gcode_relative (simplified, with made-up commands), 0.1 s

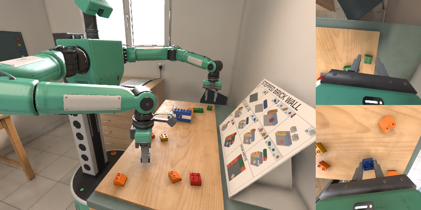R 520 -405 46, 0 0 -100, 29 -96 0, 31. L 742 190 73, 0 -1 -100, 99 -12 0, 44. Base. Camera 689 -795 406, -28 89 -37, 96 30 -1

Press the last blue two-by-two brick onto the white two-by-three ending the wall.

T1 G91 G1 X0.5 Y20.5 Z7.1 A0.0 B-0.1 C-1.1 S0.4
